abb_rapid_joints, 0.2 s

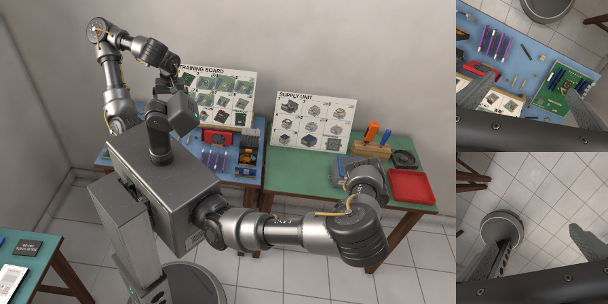R joints -15 130 15 114 -69 33 131, 401 -490 1212, 0 0 -100, 0 -100 0, 110. L joints 152 55 -110 142 -83 46 -133, 314 334 1255, 0 0 -100, -80 60 0, 110. Torso joints 822. Base. Camera -279 -600 2129, 49 48 -73, 73 -68 4
T_ROB_R: MoveAbsJ [-14.9,129.9,14.7,113.8,-68.6,33.1,130.8], vmax, fine, tool0;
T_ROB_R: g_MoveTo 110.0;
T_ROB_L: MoveAbsJ [152.0,54.6,-110.3,142.2,-82.7,46.1,-132.8], vmax, fine, tool0;
T_ROB_L: g_MoveTo 110.0;
Set_torso [821.5];
Set_base [0.0,0.0,0.0];

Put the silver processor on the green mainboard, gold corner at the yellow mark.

T_ROB_R: MoveAbsJ [-14.3,129.6,14.5,114.2,-68.8,33.0,130.7], vmax, fine, tool0;
T_ROB_L: MoveAbsJ [152.4,54.7,-110.0,142.7,-82.6,46.5,-132.3], vmax, fine, tool0;
Set_base [58.3,-0.7,-1.4];
